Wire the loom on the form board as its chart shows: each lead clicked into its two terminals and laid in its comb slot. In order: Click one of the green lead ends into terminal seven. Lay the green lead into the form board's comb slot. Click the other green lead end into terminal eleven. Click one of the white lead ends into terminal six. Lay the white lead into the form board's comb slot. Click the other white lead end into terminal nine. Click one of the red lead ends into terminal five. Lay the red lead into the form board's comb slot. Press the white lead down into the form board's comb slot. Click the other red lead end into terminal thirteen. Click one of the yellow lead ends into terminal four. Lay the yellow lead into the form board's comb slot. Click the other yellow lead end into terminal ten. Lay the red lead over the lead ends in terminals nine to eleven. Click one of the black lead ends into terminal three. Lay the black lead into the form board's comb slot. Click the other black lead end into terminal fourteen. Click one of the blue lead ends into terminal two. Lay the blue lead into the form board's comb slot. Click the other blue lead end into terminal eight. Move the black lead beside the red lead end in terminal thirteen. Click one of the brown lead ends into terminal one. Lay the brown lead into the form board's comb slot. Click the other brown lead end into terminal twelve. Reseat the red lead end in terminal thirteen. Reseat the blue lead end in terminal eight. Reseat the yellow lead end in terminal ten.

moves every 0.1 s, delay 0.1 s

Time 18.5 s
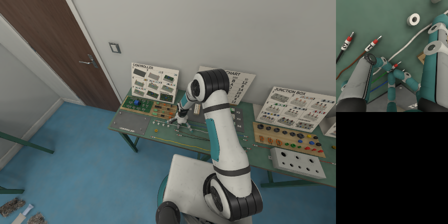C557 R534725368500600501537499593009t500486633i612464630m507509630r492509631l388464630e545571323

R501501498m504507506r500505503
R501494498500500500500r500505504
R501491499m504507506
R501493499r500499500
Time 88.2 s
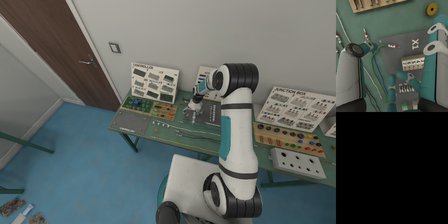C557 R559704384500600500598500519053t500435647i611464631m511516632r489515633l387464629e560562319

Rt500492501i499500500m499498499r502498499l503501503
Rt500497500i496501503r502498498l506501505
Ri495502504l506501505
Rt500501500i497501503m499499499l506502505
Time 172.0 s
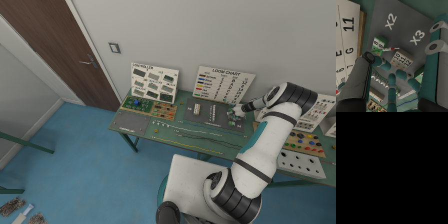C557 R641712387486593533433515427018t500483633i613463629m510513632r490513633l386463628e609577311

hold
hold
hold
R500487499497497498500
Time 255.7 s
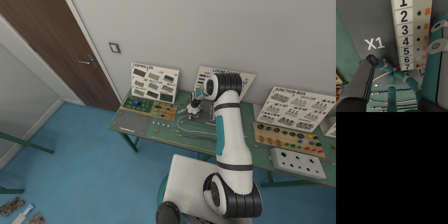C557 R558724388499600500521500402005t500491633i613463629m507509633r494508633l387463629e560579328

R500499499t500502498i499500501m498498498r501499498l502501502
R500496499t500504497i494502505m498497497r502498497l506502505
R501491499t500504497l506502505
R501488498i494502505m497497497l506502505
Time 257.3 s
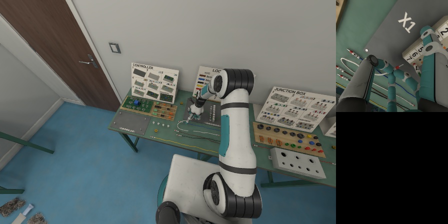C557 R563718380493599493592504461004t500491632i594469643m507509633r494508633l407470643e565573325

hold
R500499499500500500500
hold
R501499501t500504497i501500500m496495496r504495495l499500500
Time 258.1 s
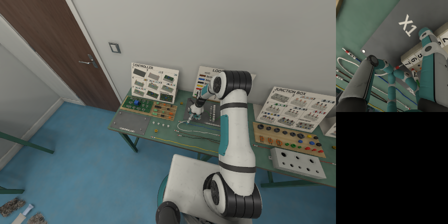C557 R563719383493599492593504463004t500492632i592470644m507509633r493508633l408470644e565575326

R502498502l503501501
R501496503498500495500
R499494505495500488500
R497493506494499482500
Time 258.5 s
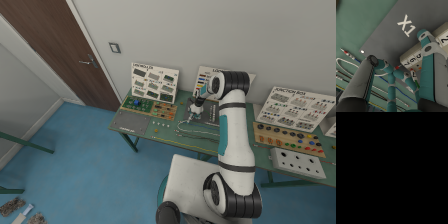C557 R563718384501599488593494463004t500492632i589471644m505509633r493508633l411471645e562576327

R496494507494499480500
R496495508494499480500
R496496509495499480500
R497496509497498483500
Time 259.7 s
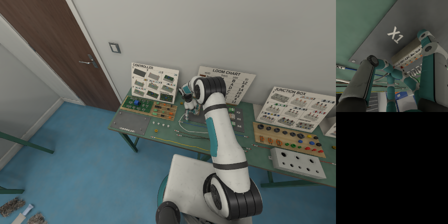C557 R563714391539591484584458466001t500492633i589471644m504504629r491508633l411471645e550585329

hold
hold
hold
hold
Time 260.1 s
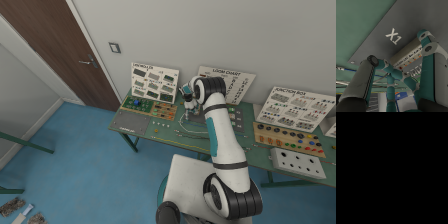C557 R563714391539591484584458466002t500492633i589471644m504504629r491508633l411471645e550585329

hold
hold
hold
hold
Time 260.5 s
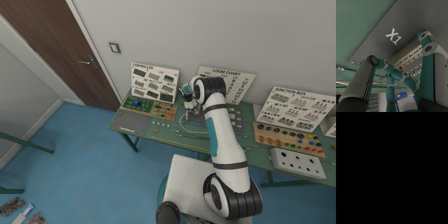C557 R563714391539591484584458466002t500492633i589471644m504504629r491508633l411471645e550585329

R500497495
R499494492t500509492i500500501m497497497r509492492
R498488494500499501500
R498483496499496504500
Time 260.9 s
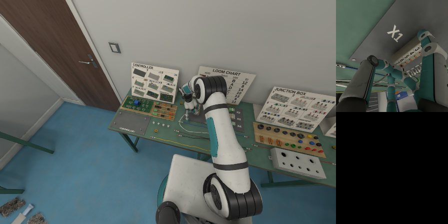C557 R562712389539591484584458466001t500492632i590471645m504504629r492509634l411471645e550582328

R499480498497489512500
R501482499495483521500
R504486504493480525500
R506490508491479525500
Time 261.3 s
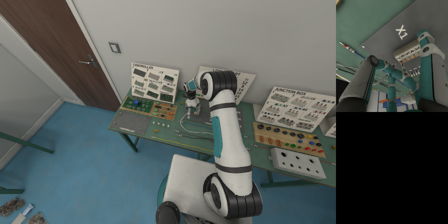C557 R562704390514598483599484493001t500492632i589471645m504504629r493509634l411471645e556574326

R507495512488479524500
R508499514486479522500
R512503511489484516500
R516506505493491510500
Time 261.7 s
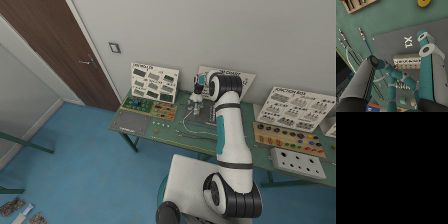C557 R565705395494594467597512519001t500492632i589471645m504504629r493509633l411471645e565586330

R517508500496496505500
R516510498
R510507498
hold
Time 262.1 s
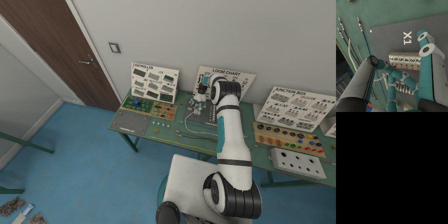C557 R570708395492593465596516521001t500492632i589471645m504504629r493509633l411471645e569593332

hold
hold
hold
hold
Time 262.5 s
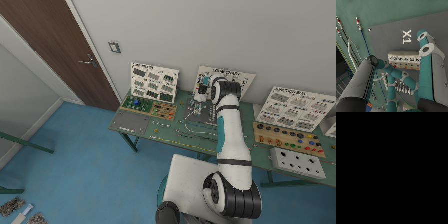C557 R570708395493593465597516521001t500492632i589471645m504504629r493509633l411471645e569592332

hold
hold
R502502494
R504506490
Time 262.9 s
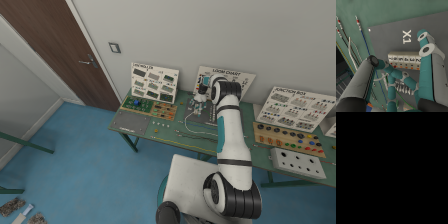C557 R570709394493593465597516521001t500492632i589471645m504504629r493509633l411471645e569592332

R505506491
R504503495
R503502497
R503503497
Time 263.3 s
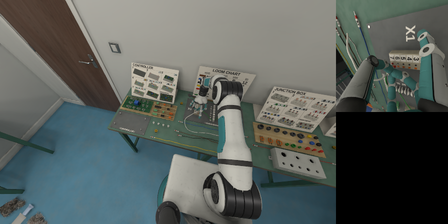C557 R572711392493593465597516521001t500492632i589471645m504504629r493509633l411471645e570592332

R501502498
R500501500
R500501501
R500501503
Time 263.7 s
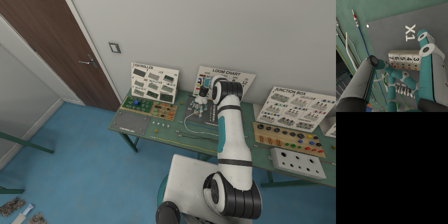C557 R572712393493593465597516521001t500492632i589471645m504504629r493509633l411471645e570593332

R500500504
R500500503
R500501503
R500501503
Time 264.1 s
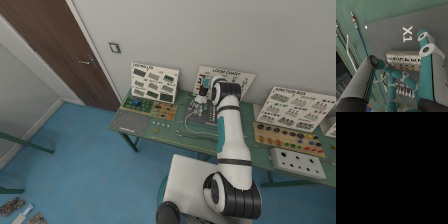C557 R572712394493593465597516521001t500492632i589471645m504504629r493509634l411471645e570595333

hold
R501499500501500500500
hold
hold
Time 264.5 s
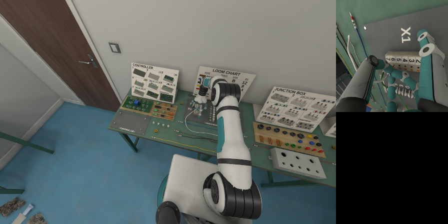C557 R572712395493593465597515521001t500492632i589471645m505504629r493509634l411471645e570595333

hold
hold
hold
Rt500512489m494494494r510489488
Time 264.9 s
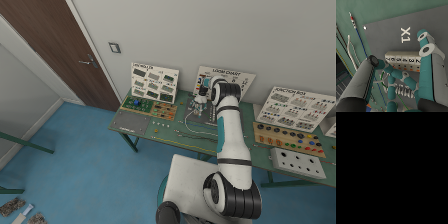C557 R572712395493593465597515521001t500492632i589471645m505504629r493509634l411471645e570595333

R500500498t500513488m494493493r511488487
R500501498m493493493
R501503499
R501505499
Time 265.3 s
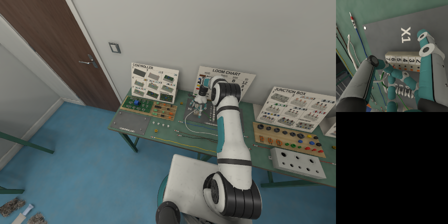C557 R572712395493593465597515521001t500492632i589471645m505504629r493509634l411471645e570595333

R500506498
R500506498
hold
R500503498
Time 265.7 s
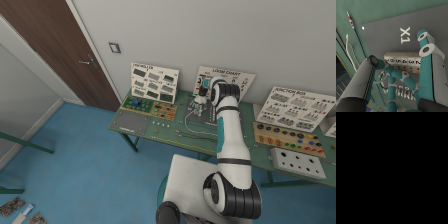C557 R572714395493593465597515521001t500492632i589471645m504503629r493509634l411471645e569597333

hold
R500502497
hold
hold
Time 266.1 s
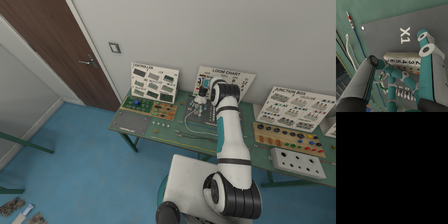C557 R572714395493594465597515521001t500492632i589471645m504503629r493509634l411471645e569596333

R501502498
hold
R500502498
hold
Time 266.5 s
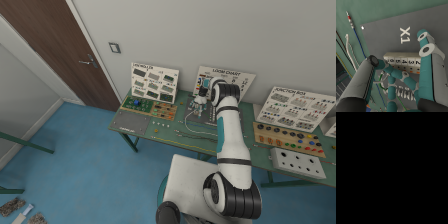C557 R572714395493594465597515521001t500492632i589471645m504503629r493509634l411471645e570596333

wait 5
R500500498
R501498498
R501496499
Rm493494493
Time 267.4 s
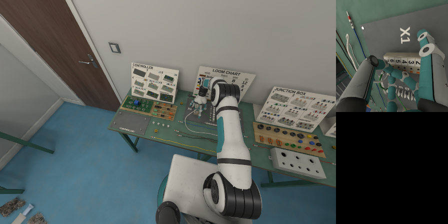C557 R572714394493593465597515521001t500492632i589471645m504504630r493509634l411471645e570596333

Rr511487486
hold
hold
Rt500507494m496497496r506493493
Rt500500499m500499500r500499500
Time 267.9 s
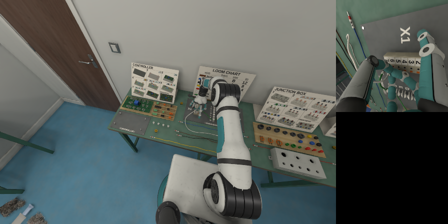C557 R572714394493593465597515521001t500492633i589471645m505504630r493509634l411471645e570596333

Rt500499500m500501500r499500500
Rt500499500m501501500r499501500
Rt500496500i510497495m502504501r499502499l490497495
Rt500493500i513496492m504508502r497504499l484495491
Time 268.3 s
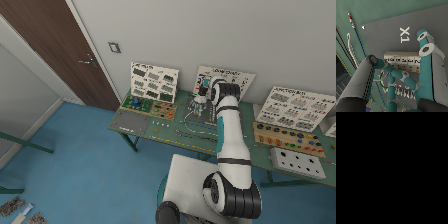C557 R572713395493594465597515521004t500490633i592470644m506505630r492511634l409471644e570596333

Rt500493500i513496492m504508502r498504499
Ri510497492r499502499l488496491
Ri510497492m502503501l491497492
Ri504499496l493497494
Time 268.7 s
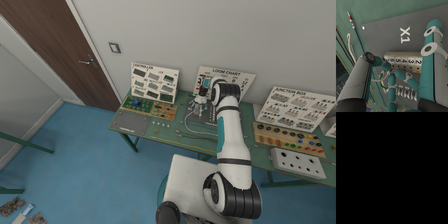C557 R572713395493593465597515521017t500483633i606466635m510513632r490513633l391465632e570596333

R500497499
R500492498i504499497l498499498
R501487498l499500499
R501483498i504499497
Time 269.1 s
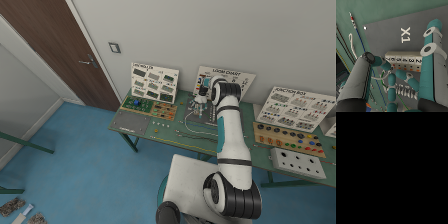C557 R572710394493594465597515521017t500483633i607465634m510513632r490513633l388463629e570593332

R501486499i504498497
R500492499i504498496
hold
Ri503499497
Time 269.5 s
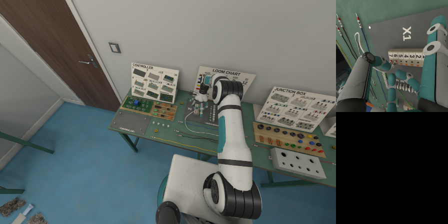C557 R572707394493593465597515521017t500483633i610464631m510513632r490513633l388463629e569591332

R501499499
R501496500
R500491502i503499497
R500486503502500500500
R500484503504500499500
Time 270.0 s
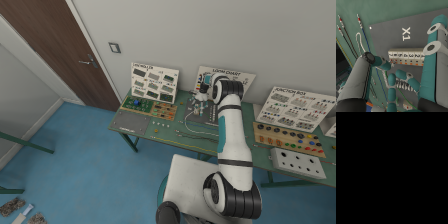C557 R572704396493594466597515521017t500483633i611464631m510513632r490513633l388463629e569589331

R500480501509500498500
R499475500517500496500
R497472495521497496500
R492474487519491497500
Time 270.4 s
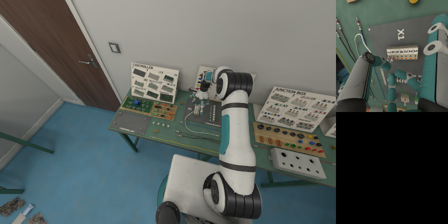C557 R571693396498600491596504527017t500483633i611464630m510513632r490513633l388463629e567570323

R487479479514484498500
R484488474507480499500
R486495476502481500500
R492499487
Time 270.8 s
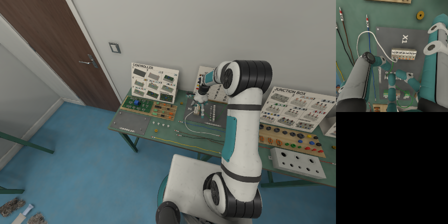C557 R565689388500600500587499549017t500483633i611464630m510513632r490513633l388463629e564556314

R498499495
hold
R501499499500500500500
R501499499t500507505i504499496m496496501r503495501l501500501
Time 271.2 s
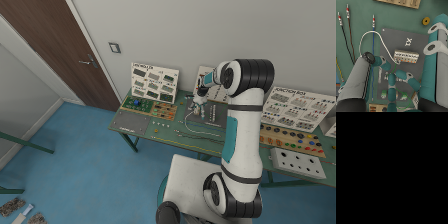C557 R564689387500600500586500551017t500483633i612464630m510513632r490513633l388463629e563555313

Ri496501503l511504509
Rt500505504i491503508m496495501r503495501
Rt500501502i489504509m497495500r504495500l512504509
Rt500499502i488504509m497496501r503497501l512504508
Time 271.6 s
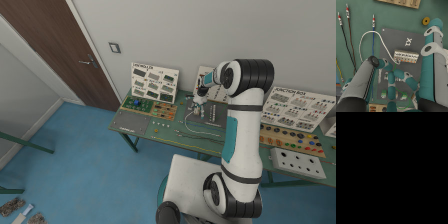C557 R564689387500600500586500551005t500489638i603466637m507508634r493508635l398467638e563555313

Ri488504508m498498502r502499502l513504507
Ri489504506m499500502r501501502l513504507
Ri494502503m500501503r500502503l513504506
Ri496501502m500502503r500502503l513504505
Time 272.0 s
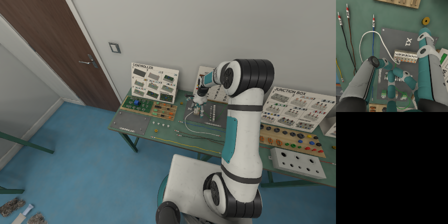C557 R564689387500600500586500551006t500488640i590471646m507508638r493508639l415473647e563555313

Ri494502503m500502503r500502503l510503504
Rm501502503r500502503l508502502
Rt500500501i496501501m501502503r499502503l506502501
Rt500499502m501502503r499502503
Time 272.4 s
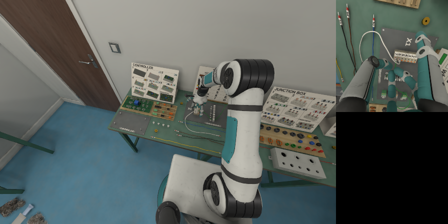C557 R564689387500600500586500551010t500488640i584473648m508511642r492511642l425476650e563555313

R499499493500506500500l502501500
R494500480500520500500t500498503i497501501m501502502r499502502l503501500
R489501469500533500500t500497503i496501501m501502502r499502502
R487501464500538501500t500496503m501502502r499502502l503501500
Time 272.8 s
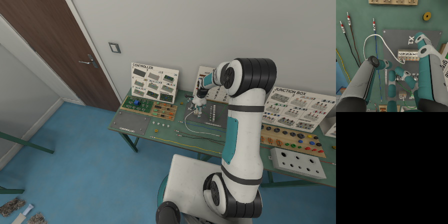C557 R561690378500600500598500519016t500485644i581473649m510513645r490514645l429477650e562552310

R487502463500539501500t500496503i497501501m501502502r499502502l503501500
R488502464500539500500i497501501m501501501r499501501l503501500
R490502470500533500500i497501501l503501500
R494501483500518500500l503501500
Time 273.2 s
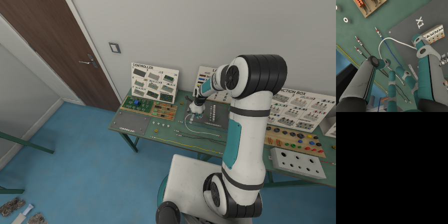C557 R556691365500600500595500469020t500482647i578474650m511515646r489515647l433478650e560547304

Ri498501500
R501499499l503501500
Ri498501500
R498500501498504501500i498501500l502501500
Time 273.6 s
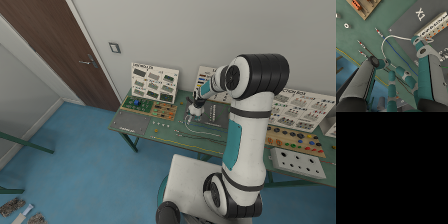C557 R556691364500600500595500468020t500482647i576475650m511515646r489515647l435479650e559546304

R490503508495516501500i497501500l502501500
R483507515493525501500i497501500
R480508517492529502500i497501500l502500499
R481509515492528503500i497501500
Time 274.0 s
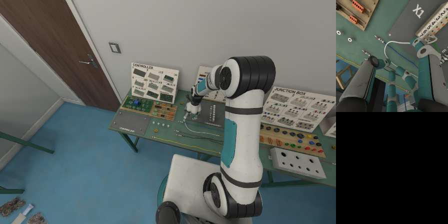C557 R550694370497600491580497440020t500482647i572477650m511515646r489515647l437480650e557553310

R484511512493525504500i497501500l502500499
R488515509495519503500i497501500l503501499
R494519505498510502500i497501500
R498519501i497501500l503501499
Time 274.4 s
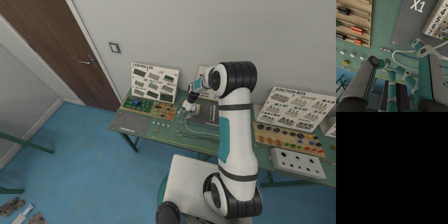C557 R544702374490598485560494420020t500482647i568478650m511515646r489515647l441481648e556561317

R501510499i497501500l503501499
R501502498i497501500l503501499
Ri497501500l503501499
Rl503501499
